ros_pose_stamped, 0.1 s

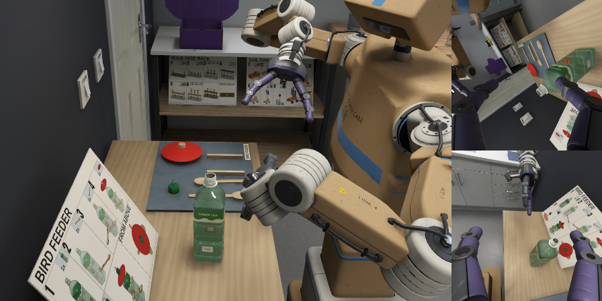R 299 67 381, 25 84 -48, 97 -19 18, 126, tips 0 -74 146, 0 74 147. L 353 228 284, -4 -87 -48, 39 43 -81, 85, tips 0 51 146, 0 -51 147. Base. Camera 460 1011 812, -4 -87 -50, -100 3 3
right_pose: {position: {x: 0.2991, y: 0.0667, z: 0.3805}, orientation: {x: -0.633, y: -0.582, z: -0.439, w: 0.260}}
right_gripper: {position: 0.1261}
right_thumb: {thumb_x: 0.0000, thumb_y: -0.0744, thumb_z: 0.1461}
right_index: {index_x: 0.0000, index_y: 0.0736, index_z: 0.1467}
left_pose: {position: {x: 0.3531, y: 0.2283, z: 0.2841}, orientation: {x: 0.183, y: 0.841, z: -0.501, w: 0.085}}
left_gripper: {position: 0.0853}
left_thumb: {thumb_x: 0.0000, thumb_y: 0.0514, thumb_z: 0.1460}
left_index: {index_x: 0.0000, index_y: -0.0505, index_z: 0.1469}
base: {forward: 0.0000, left: 0.0000, turn_left: 0.000}

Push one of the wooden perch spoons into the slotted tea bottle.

right_pose: {position: {x: 0.2983, y: 0.0667, z: 0.3806}, orientation: {x: -0.633, y: -0.582, z: -0.439, w: 0.260}}
left_pose: {position: {x: 0.3621, y: 0.2128, z: 0.2837}, orientation: {x: 0.351, y: 0.822, z: -0.424, w: 0.145}}
left_gripper: {position: 0.0863}
left_thumb: {thumb_x: 0.0000, thumb_y: 0.0517, thumb_z: 0.1457}
left_index: {index_x: 0.0000, index_y: -0.0514, index_z: 0.1465}
base: {forward: 0.0003, left: 0.0002, turn_left: 0.000}
